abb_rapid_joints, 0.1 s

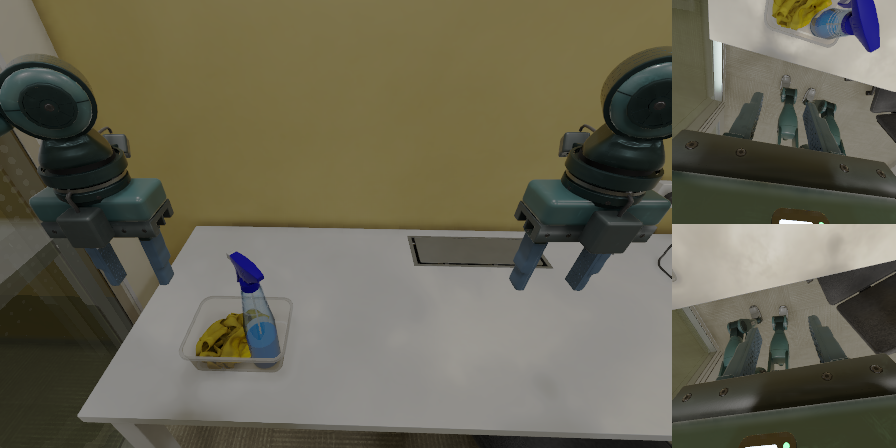R joints 104 62 -87 118 103 -100 59, 382 -251 1127, 0 0 -100, -1 -100 0, 58. L joints 120 57 -109 115 108 -90 55, 398 242 1119, -1 -1 -100, 0 -100 1, 50. Torso joints 461. Base. Head 0 37. Camera 118 1 1404, 80 0 -60, 0 -100 0
T_ROB_R: MoveAbsJ [104.2,61.6,-87.2,118.5,103.4,-100.1,58.8], vmax, fine, tool0;
T_ROB_R: g_MoveTo 57.7;
T_ROB_L: MoveAbsJ [120.4,56.9,-109.1,115.0,108.4,-89.5,55.5], vmax, fine, tool0;
T_ROB_L: g_MoveTo 49.7;
Set_torso [461.2];
Set_base [0.0,0.0,0.0];
Set_head [-0.1,36.7];

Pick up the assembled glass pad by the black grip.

T_ROB_R: MoveAbsJ [104.3,61.9,-87.1,118.8,103.5,-100.1,58.8], vmax, fine, tool0;
T_ROB_L: MoveAbsJ [120.6,56.9,-109.0,115.3,108.4,-89.6,55.8], vmax, fine, tool0;
Set_base [-20.7,-6.5,-1.7];
Set_head [0.0,36.7];
